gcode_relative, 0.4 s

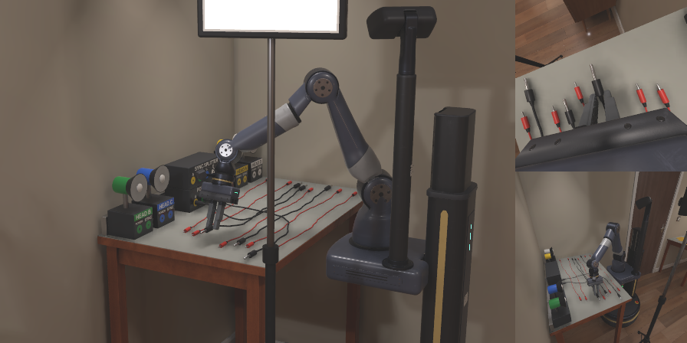R 462 308 851, 4 38 -93, 100 -8 1, 14. Base. Camera -654 2156 1563, 45 -86 -25, -89 -46 0

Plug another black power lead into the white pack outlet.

G91 G1 X18.9 Y-63.5 Z68.2 A-0.1 B0.4 C-17.7 S0.5
